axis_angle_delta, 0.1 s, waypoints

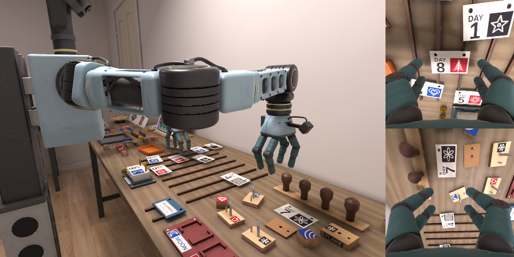R 485 -419 126, 0 0 -100, -100 3 0, 55, tips 19 -36 131, 19 36 131, -19 36 131, -19 -36 131. L 435 57 57, 0 1 -100, 7 -100 -1, 94, tips 19 56 131, 19 -55 131, -19 -55 131, -19 56 131. Base. Camera 7 -795 357, 50 84 -22, 85 -52 -4

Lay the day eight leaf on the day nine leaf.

right position: 0.0 -0.1 0.0; rotation: -0.90 -0.05 -0.44 0.3; gripper: 5.6; thumb: 0.0 0.0 0.0; index: 0.0 0.1 0.0; middle: 0.0 0.0 0.0; ring: 0.0 0.0 0.0
left position: -0.1 -0.1 -1.5; rotation: -0.33 -0.23 0.91 0.1; gripper: 9.5; thumb: 0.0 0.0 0.0; index: 0.0 0.0 0.0; middle: 0.0 0.0 0.0; ring: 0.0 0.0 0.0
base: 0.0 0.0 0.0
